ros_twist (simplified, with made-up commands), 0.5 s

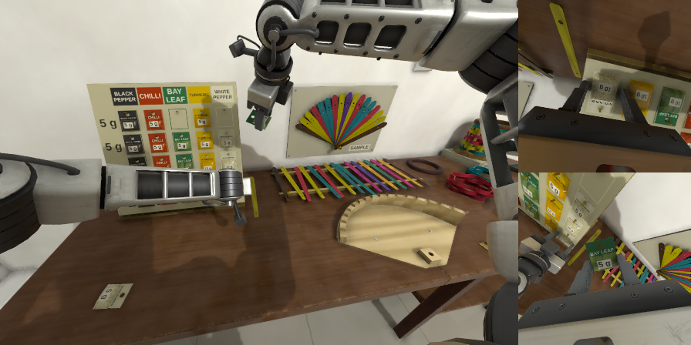R 526 -230 306, 55 -15 -82, 53 -69 48, 45. L 569 -137 70, 73 -19 -65, 25 97 0, 58. Base. Camera 122 -37 421, 77 -35 -53, -41 -91 0

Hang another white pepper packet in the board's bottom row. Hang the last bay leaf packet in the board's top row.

right_twist: {linear: {x: 0.053, y: 0.095, z: -0.005}, angular: {x: 0.21, y: -0.34, z: -0.34}}
right_gripper: {position: 0.042}
left_twist: {linear: {x: -0.091, y: 0.077, z: 0.022}, angular: {x: -0.14, y: 0.20, z: 0.18}}
left_gripper: {position: 0.058}
cmd_vel: {linear: {x: 0.000, y: 0.000}, angular: {z: 0.000}}
